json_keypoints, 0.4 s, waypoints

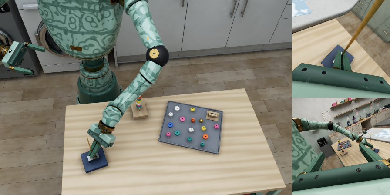R 343 -83 318, 2 100 -7, 99 -3 -14, 110. L 590 217 72, 66 -33 -68, -45 -89 0, 3. Base. Camera 1076 565 1204, -59 -14 -80, -23 97 0
{"right": {"points": [340.0, -202.7, 326.0, 278.5, -80.9, 326.4, 407.2, -85.2, 308.6]}, "left": {"points": [511.3, 256.0, 154.2, 584.8, 206.6, 72.5, 595.0, 227.1, 72.5]}, "base": [0.0, 0.0, 0.000]}

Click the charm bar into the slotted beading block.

{"right": {"points": [341.6, -202.2, 325.7, 280.1, -80.4, 326.2, 408.8, -84.7, 308.2]}, "left": {"points": [511.0, 254.4, 142.9, 584.1, 206.4, 60.1, 593.1, 224.3, 60.1]}, "base": [0.3, -0.2, 0.000]}
